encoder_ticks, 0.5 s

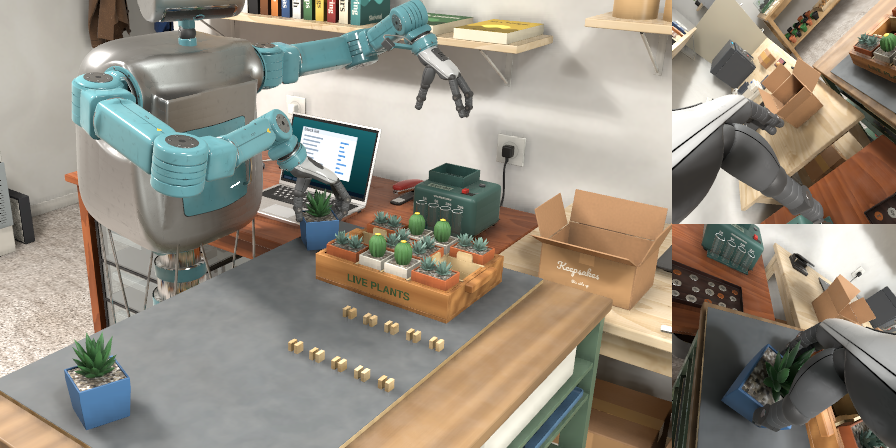R joints 87 17 -92 121 48 -69 59, 375 65 83, 0 0 -100, 63 77 0, 67, tips 15 5 125, 21 87 126, 4 88 125. L joints 93 82 -60 114 80 -81 32, 469 400 264, 0 0 -100, -100 0 0, 96, tips 15 12 123, 21 -106 124, 4 -106 125. Torso joints 299. Base. Camera 1350 -1190 695, -55 75 -37, 80 60 1
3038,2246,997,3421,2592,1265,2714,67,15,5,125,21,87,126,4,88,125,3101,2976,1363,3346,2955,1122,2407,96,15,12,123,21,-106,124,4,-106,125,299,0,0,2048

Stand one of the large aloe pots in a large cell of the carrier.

3140,2234,1092,3394,2717,1167,2764,53,16,17,125,21,79,126,4,82,125,3103,2976,1364,3346,2956,1120,2407,96,15,12,123,21,-106,124,4,-106,125,298,0,0,2048
